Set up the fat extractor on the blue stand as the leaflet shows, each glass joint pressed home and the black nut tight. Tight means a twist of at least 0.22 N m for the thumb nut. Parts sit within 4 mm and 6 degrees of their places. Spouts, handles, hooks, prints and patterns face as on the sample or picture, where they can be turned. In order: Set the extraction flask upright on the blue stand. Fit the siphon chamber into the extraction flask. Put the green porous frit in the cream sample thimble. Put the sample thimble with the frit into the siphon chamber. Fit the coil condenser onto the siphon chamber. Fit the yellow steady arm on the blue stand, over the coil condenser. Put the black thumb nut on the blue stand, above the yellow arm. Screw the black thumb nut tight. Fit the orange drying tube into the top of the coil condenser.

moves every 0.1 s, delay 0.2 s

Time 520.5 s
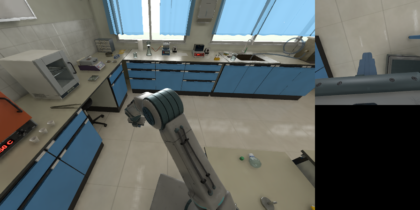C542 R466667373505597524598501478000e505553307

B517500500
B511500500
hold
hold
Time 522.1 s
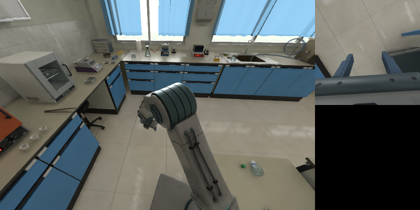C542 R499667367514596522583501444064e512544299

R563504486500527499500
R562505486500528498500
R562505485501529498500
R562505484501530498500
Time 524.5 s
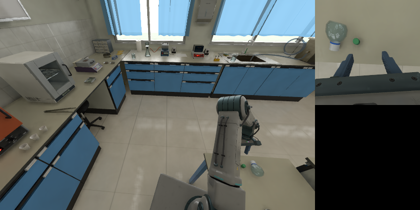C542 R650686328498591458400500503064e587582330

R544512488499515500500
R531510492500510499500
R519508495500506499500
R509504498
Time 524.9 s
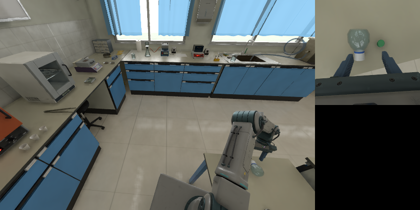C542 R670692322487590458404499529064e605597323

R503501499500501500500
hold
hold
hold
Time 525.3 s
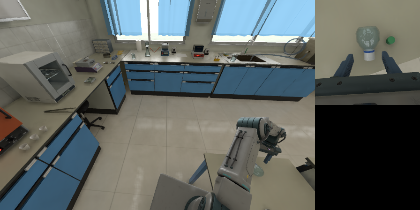C542 R674693321485590459406500533064e608599322

hold
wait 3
R498507498
R496515496
R496521496500501500500
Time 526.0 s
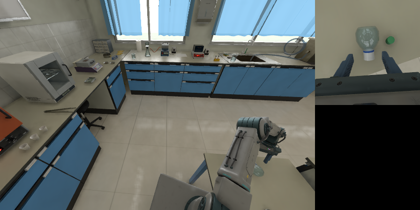C542 R674694321486590459406500533064e608600322

R498523498
R499523499
R500522500
R500518499
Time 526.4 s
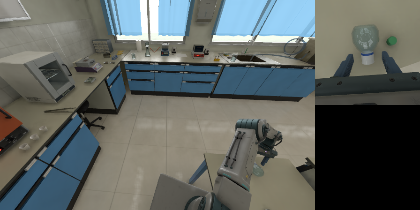C542 R672703320485590459406500534064e609605323

R500512500
R500506500
hold
hold
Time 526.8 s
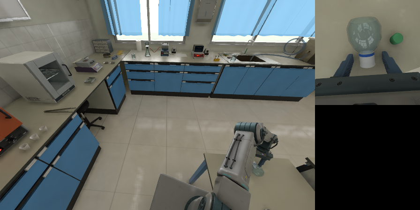C542 R672709320485590459406500534064e609609322

R500500500500500500460
R500500500500500500460
R500500500500500500460
R500500500500500500468
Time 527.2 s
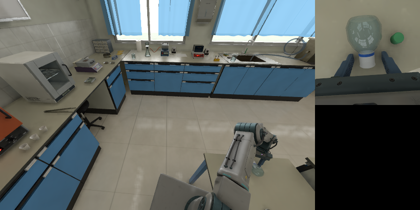C542 R673710320485590459406500534031e610609322

hold
hold
R500492500
R500484499501499500500
R498475495505494499500
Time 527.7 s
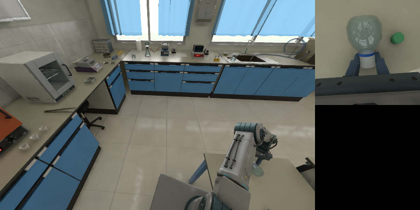C542 R672708320485590459406500533031e609609322

R495469490509488497500
R492461484514481497500
R489458477518476497500
R487460471520473499500
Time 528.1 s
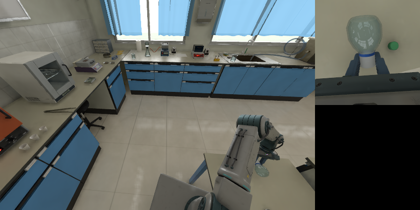C542 R670693314496596473401500512031e604587321

R485466469521473501500
R485471469521472504500
R485474468520472506500
R484478467520472508500
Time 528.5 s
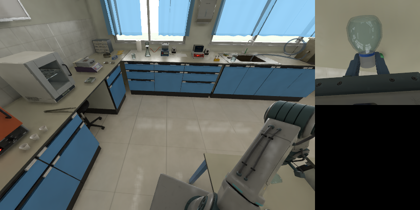C542 R665681303500600500403500477031e605557297

R483481466519472510500
R483484465518472512500
R482486464517472514500
R481489462516472517500
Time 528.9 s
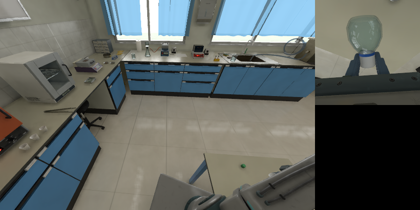C542 R658672289481595525420500439031e612549270

R481491460514471518500
R481493459512471519500
R481494457510472520500e524527479
R481495455507472521500e524530484
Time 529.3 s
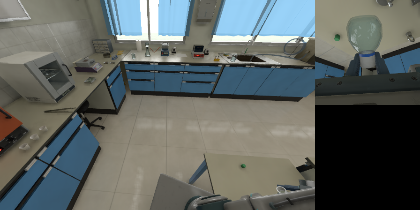C542 R650668273447580529452500412031e621555257

R482496453505472522500
R482498452503472522500
R482501449501472522500
R483503446498472522500
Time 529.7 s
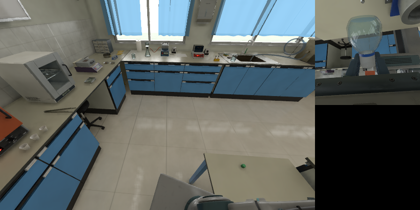C542 R641666250415553503497501400031e630568252

R484505444496472522500
R486507446495474519500
R488509452494478515500
R492509465495485510500
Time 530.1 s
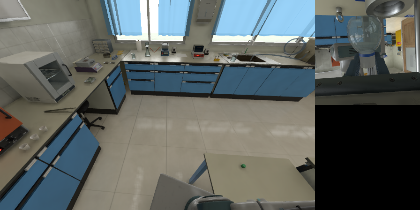C542 R635668229409528471530501405031e636580253

R495508478497491506500
R498505489498495503500
R499502497
hold
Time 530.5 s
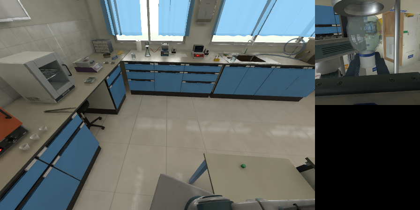C542 R633671218412516455545500411031e638586254

hold
R498506500e501503496
R496512500
R497516500
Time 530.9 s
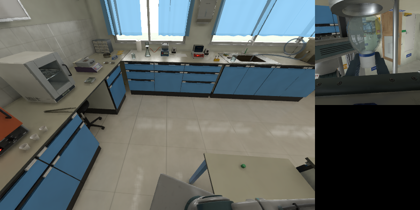C542 R633672218412516455545500411031e638587253

R499518501
R500520501
R500518500
R500514501
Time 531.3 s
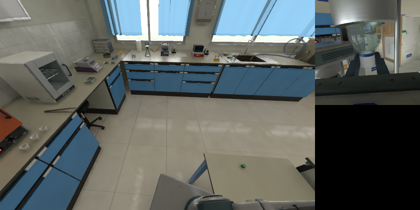C542 R632680218412516455545500411031e640593253

R500509501
hold
hold
hold
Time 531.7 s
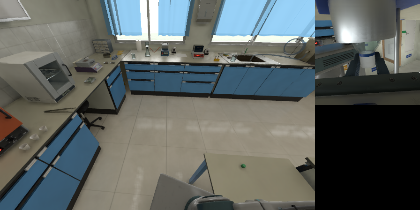C542 R632684218412516455545500411031e641597253

R501501501
R501503501
R500505501
R500500500500500500500
hold
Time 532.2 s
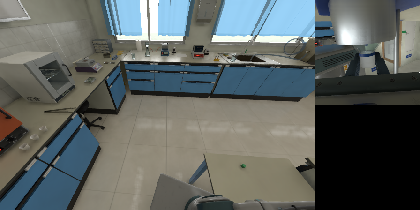C542 R632684218412516455545500411031e642598253

hold
R500500501
hold
hold
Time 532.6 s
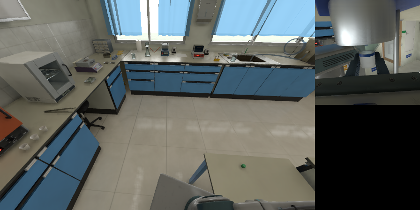C542 R632684218412516455545499411031e641597253

R500500501501500500518
hold
hold
hold
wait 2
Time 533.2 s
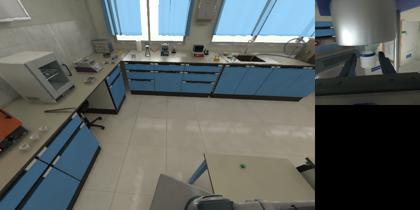C542 R632684218412516455545500411049e641597253

R500491500
R500480500500500499500
R500466500502500494500
R500456500505501489500
R500448500508501483500
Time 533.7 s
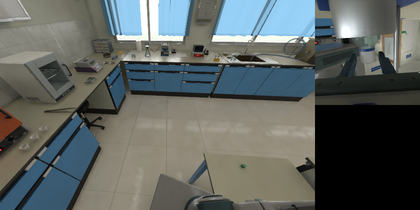C542 R632679218412518455545500411049e639588253

R501444500510501478500
R502442501512500475500
R503442502513500473500
R504443502514501471500e427434486
